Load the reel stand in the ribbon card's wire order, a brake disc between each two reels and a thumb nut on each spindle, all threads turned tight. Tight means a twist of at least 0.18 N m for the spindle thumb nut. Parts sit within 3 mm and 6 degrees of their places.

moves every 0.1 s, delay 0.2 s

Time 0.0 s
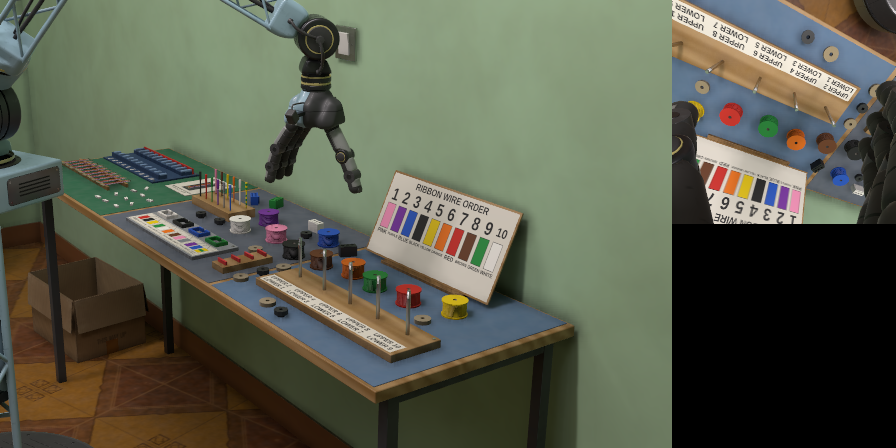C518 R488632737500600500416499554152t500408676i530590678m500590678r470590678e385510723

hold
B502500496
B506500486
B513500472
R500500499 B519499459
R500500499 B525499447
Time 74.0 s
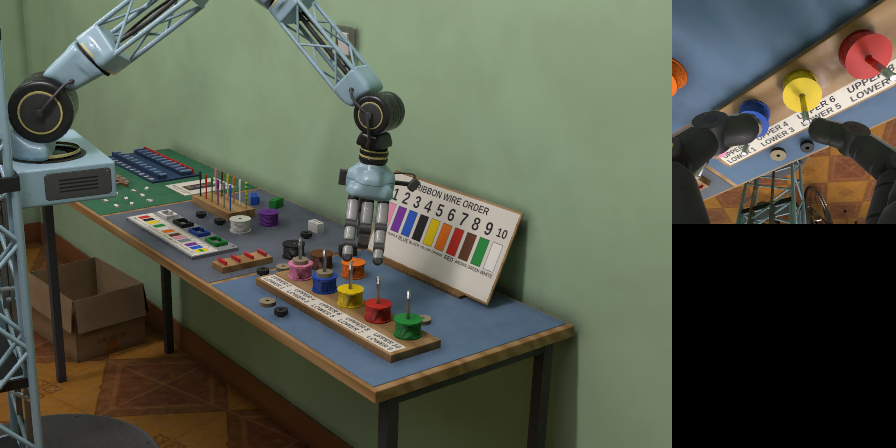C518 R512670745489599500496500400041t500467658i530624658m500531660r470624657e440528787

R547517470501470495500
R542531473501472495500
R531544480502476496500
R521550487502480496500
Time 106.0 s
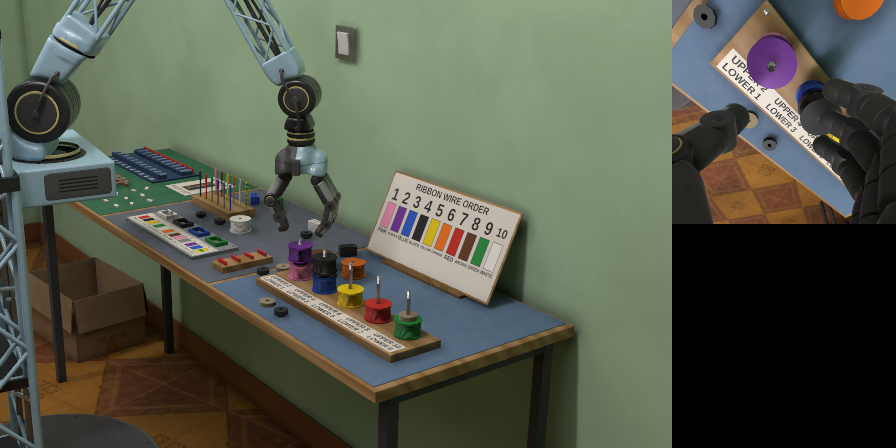C518 R481666768502600499599498484065t500455676i530542678m500544678r470542678e413502779

R468507531500548501500
R469512530500549501500
R470518529501549500500
R473526526501549500500
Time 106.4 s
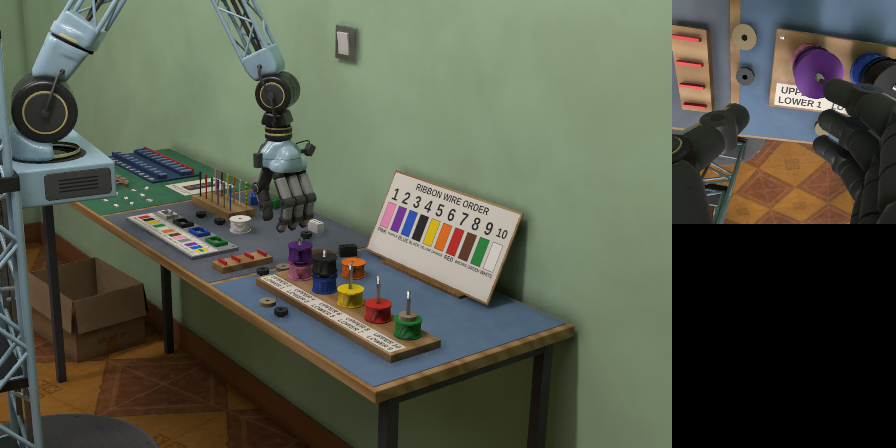C518 R466667782500600499558499418064t500455676i530542678m500543678r470542678e407499794

R477533521501548500500
R485537515500547500500
R490534509500545500500
R496528504501543500500
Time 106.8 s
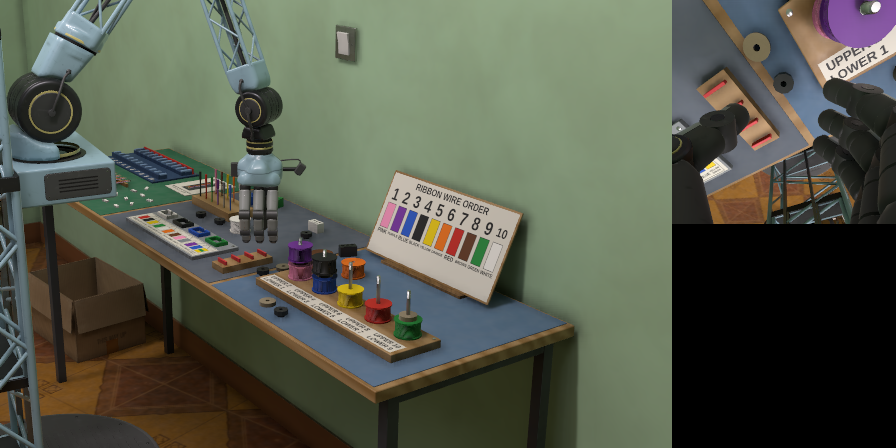C518 R455679792500600499490499400064t500455676i530542678m500543678r470542678e408503807

R499519501501534500500
R500509500501518500500
hold
hold
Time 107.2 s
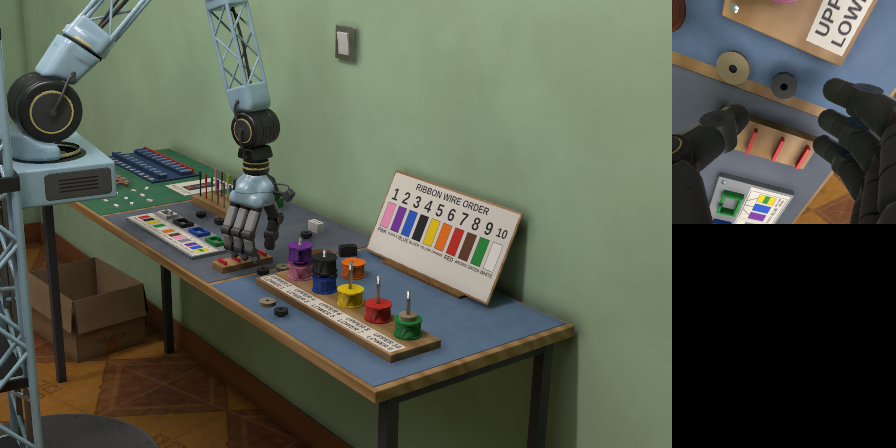C518 R453689794499600500442499419064t500455676i530542678m500543678r470542678e417511814

hold
R500502500500500500500t500503500i500497500m500497500r500498500
R500504500500501500500t500507500i500494500m500493500r500494500
R501508500500502500500t500510500i500490500m500490500r500491500
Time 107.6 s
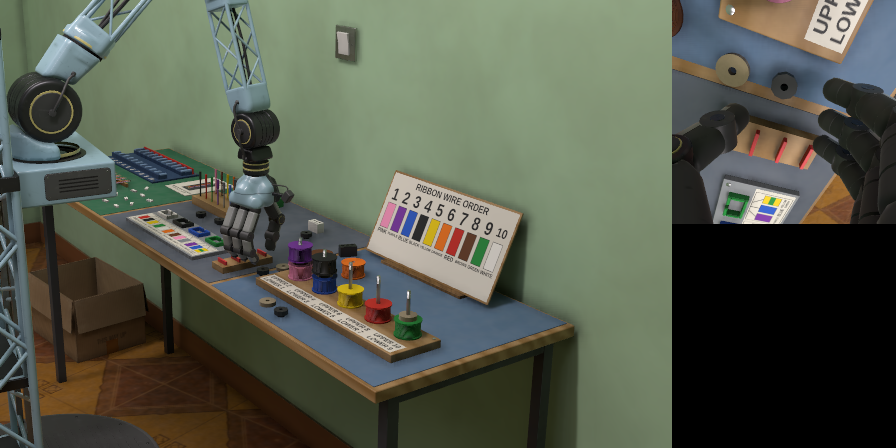C518 R453690794500600500438500421064t500455676i530542678m500543678r470542678e418512813

R502511500500502500500t500512500i500489500m500489500r500489500
R501517500t500502500i500499500m500499500r500500501
R500522500t500507499i500497500m500497500r500497500
R500519499t500502500i500498500m500498500
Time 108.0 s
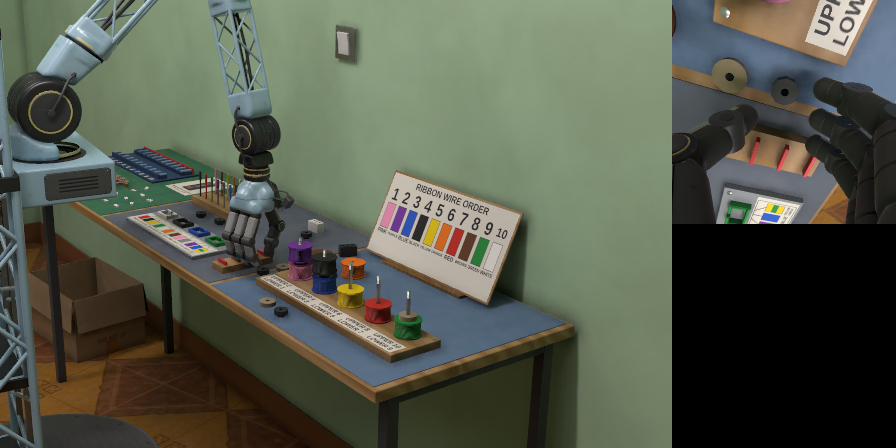C518 R454693794500600500436500423044t500465676i530532678m500532678r470532678e421514813

R500511499t500505500i500495500m500495500r500495500
R500504500i500495500m500496500r500495500
Rt500504499i500498500r500498500
Rt500510497i500495499m500495499r500495499
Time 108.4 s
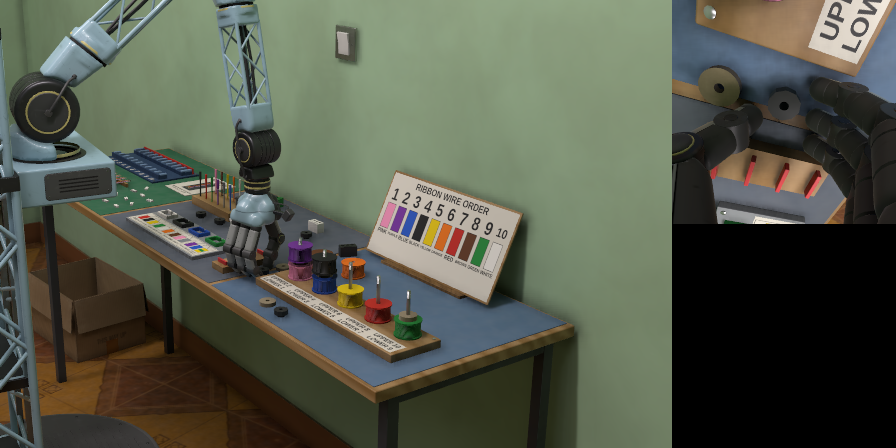C518 R454700794499600500436500423038t500469676i530530678m500530678r470530678e427519809

Rt500515495i500493498m500492498r500493498
Rt500509498i500495499m500494499r500495499
R500500500500501500500t500504500
Rt500502501i500498500m500498500r500498500
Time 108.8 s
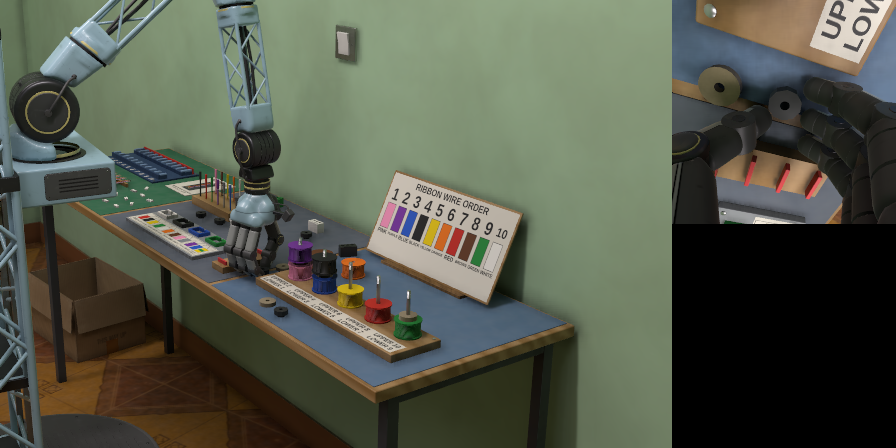C518 R454700794499600500436500423022t500479673i530524677m500524677r470524677e428519809

Rt500494503i500502501m500502501r500502501
Rt500498502i500499501m500498501r500499501
Rt500500502i500495501r500495501
Ri500492501m500497501r500491501
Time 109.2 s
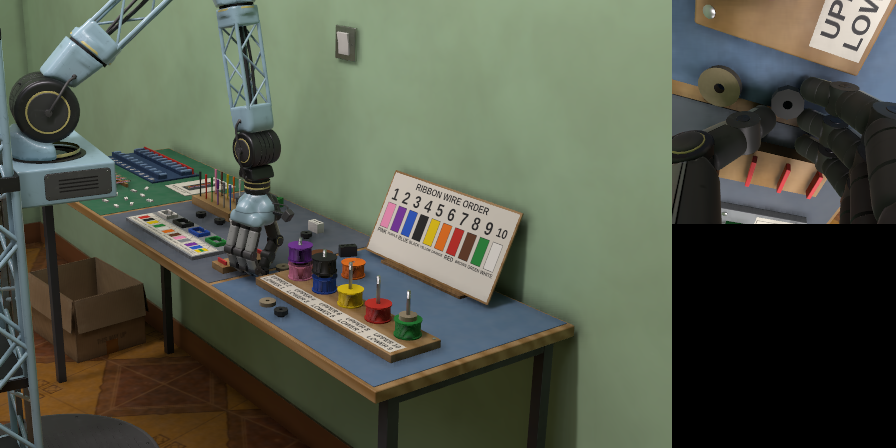C518 R454700794499600500435500424020t500479674i530523677m500523677r470523677e428519809

Rt500503501i500496501m500496501r500496501
Rt500504500i500495500m500495500r500496500
Rt500501500i500499500m500498500r500499500
Rt500503499i500497499m500498499r500497499
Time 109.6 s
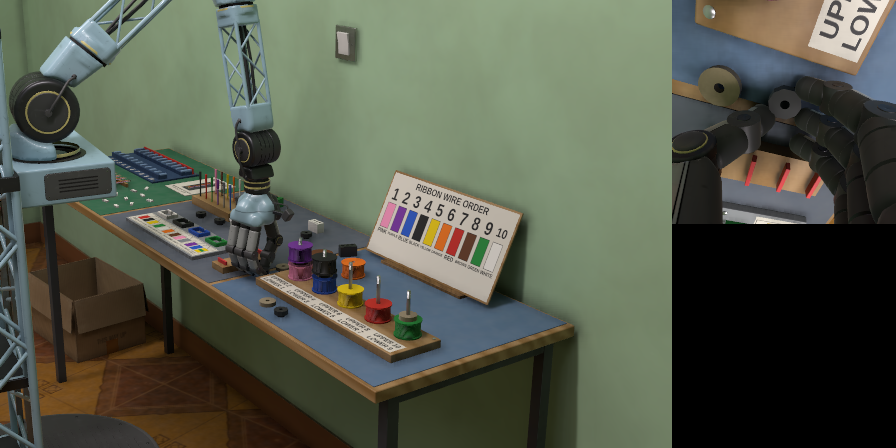C518 R454700794499600500435500424017t500479676i530518678m500520678r470517678e427519809

Rt500507497i500496498m500497498r500496498
R500500500500497500500t500509496i500494498m500496498r500495498
R500497500500483500500
R500493500500468500500t500505498i500495499r500499500
